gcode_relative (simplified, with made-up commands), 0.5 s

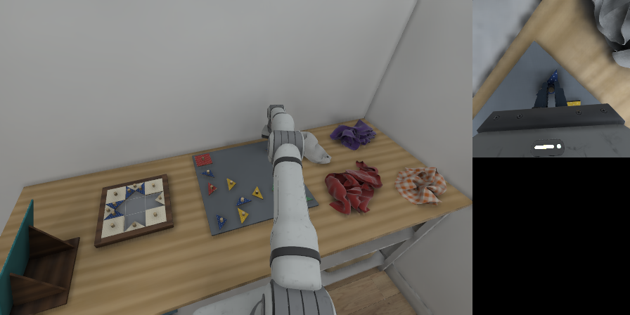R 784 -307 829, 10 -10 -99, -67 -74 0, 12. Base. Camera 3 126 1577, 70 -21 -68, -29 -96 0

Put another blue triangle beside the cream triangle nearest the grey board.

G91 G1 X-0.8 Y0.3 Z8.7 A0.0 B0.0 C0.0 S0.0
